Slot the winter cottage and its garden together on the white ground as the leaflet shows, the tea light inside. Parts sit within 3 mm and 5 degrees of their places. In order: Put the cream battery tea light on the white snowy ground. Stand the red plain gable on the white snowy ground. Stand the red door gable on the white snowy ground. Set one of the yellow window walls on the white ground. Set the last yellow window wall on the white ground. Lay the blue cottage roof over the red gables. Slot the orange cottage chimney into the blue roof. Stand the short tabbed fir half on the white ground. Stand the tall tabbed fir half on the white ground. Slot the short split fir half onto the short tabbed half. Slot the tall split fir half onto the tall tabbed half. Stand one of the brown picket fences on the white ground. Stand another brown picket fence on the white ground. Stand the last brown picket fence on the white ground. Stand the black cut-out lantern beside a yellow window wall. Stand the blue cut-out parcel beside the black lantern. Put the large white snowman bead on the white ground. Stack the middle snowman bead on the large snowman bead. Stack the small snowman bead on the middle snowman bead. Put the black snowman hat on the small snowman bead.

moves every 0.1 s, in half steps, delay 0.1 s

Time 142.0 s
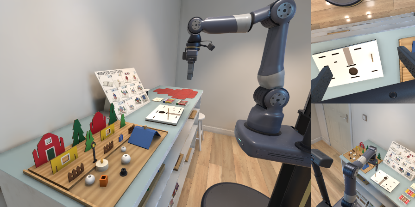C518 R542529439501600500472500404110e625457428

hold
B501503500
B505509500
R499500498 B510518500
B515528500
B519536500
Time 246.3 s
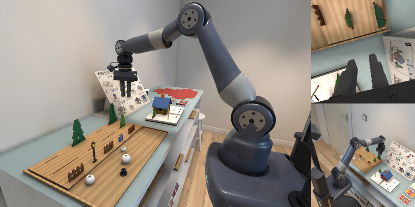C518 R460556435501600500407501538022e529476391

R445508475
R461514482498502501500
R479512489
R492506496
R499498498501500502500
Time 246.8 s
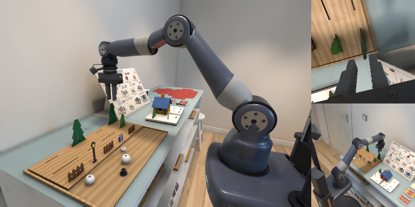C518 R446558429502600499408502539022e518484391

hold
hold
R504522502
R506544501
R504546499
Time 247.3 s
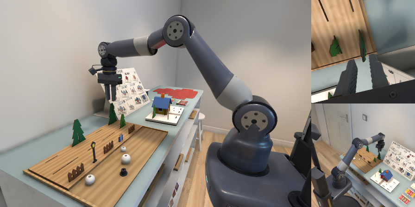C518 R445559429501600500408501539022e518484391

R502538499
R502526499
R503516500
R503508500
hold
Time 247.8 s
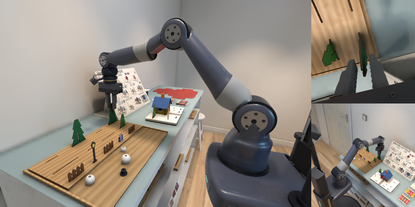C518 R445570429501600500408501539022e517486391

hold
R503496500500500500478
hold
R502498499
hold
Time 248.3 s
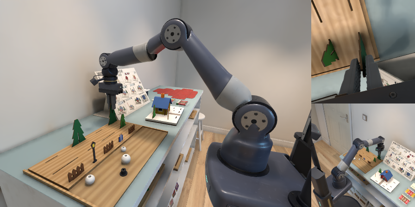C518 R445570429501600500408501539012e517486392

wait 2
R503498500
R503492500
R503484500
R503480500
R502480499
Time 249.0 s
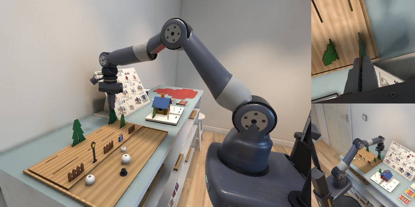C518 R445570429501600500408501539003e517486391

R502486499
hold
hold
R503498500
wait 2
R504498502
hold
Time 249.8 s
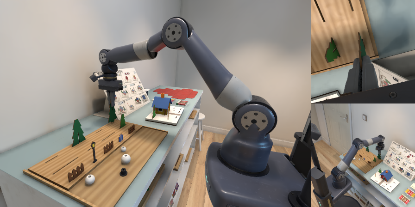C518 R445567429501600500408501539003e517485391

hold
hold
R508484504
R514470512
R527464525
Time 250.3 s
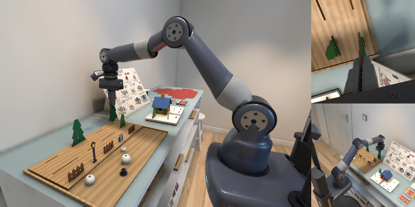C518 R446564430501600500408501539003e518485391

R538464536
R550460547500498500500
R558458554
R564456562501498502500
R569456565
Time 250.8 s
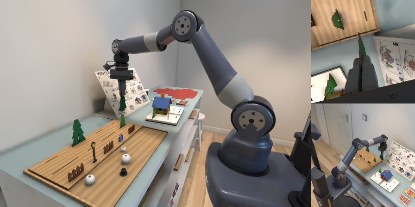C518 R459554442500600500408501538003e526479394

R571458568500498500500
R570462570
R573464570500498500500
R574466572
R574470572502498499500
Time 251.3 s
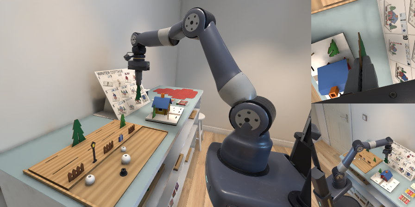C518 R476544459500600499407500537003e536475400

R574476572502498499500
R577482572502498499500
R575488573500498500500
R575496573500496500500
R576506575
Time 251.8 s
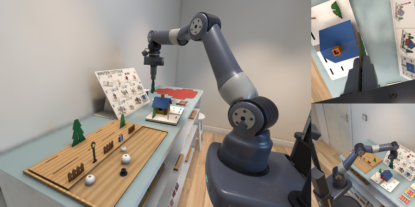C518 R499538481499600500406500535003e544476408

R571524568500498497500
R567544562
R552564550
R536576533
R518576516500498500500
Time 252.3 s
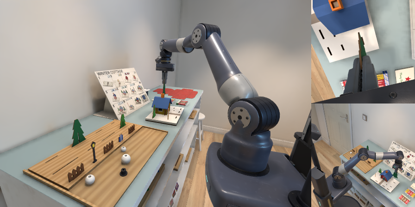C518 R516550497500600499406501533003e550483420

R508566507
R503552500
R502536499
R500518497
hold
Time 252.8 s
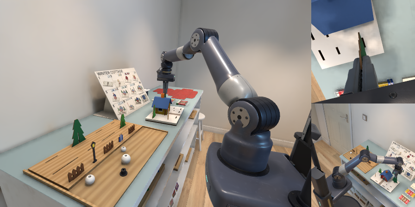C518 R518564499500600499405501532003e550486423

hold
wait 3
R499500498
R498500497
hold
hold
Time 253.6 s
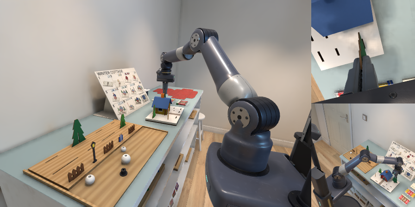C518 R517565498500600499405501532003e549486423

hold
R502504499
R504510499
R504512499
R502510499
R499512498
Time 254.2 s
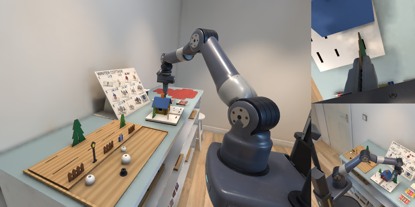C518 R518567498500600499405501532003e550487424

R500514497
R502510499
R502502499
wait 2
R502502499500500500510
R502502499500500500506
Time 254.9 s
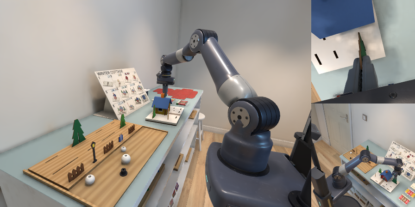C518 R517570498500600499405501532003e549487424

hold
hold
R500486497
R500466497
R499446496
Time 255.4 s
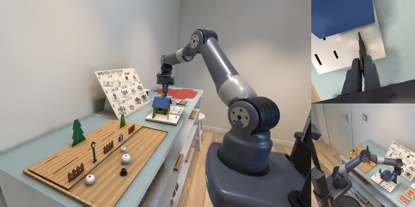C518 R517569498500600499405501532007e549487424

R495434491
R481440469500502500515
R459460441
R443484418500502500500
R438496411501502502500
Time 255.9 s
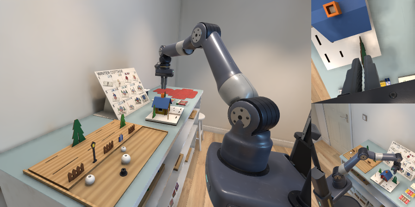C518 R513555492500600499406500533007e549481417

R438502408501502502500
R440506410500502500500
R437510410500504500500
R438512411
R438512411498502501500
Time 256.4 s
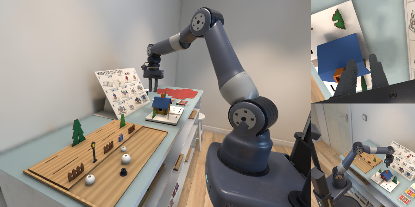C518 R495557468500600501407500536022e544473403

R438514411498502501500
R438516411
R441518412498502501500
R441520414498504501500
R443522418
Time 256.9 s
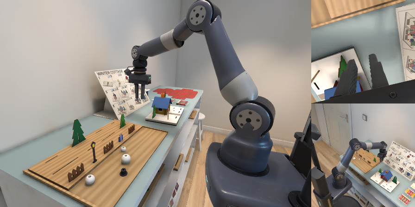C518 R477561444500600500407500538022e538471393

R449522425499502498500
R458522436
R466522450
R477520464
R487514480
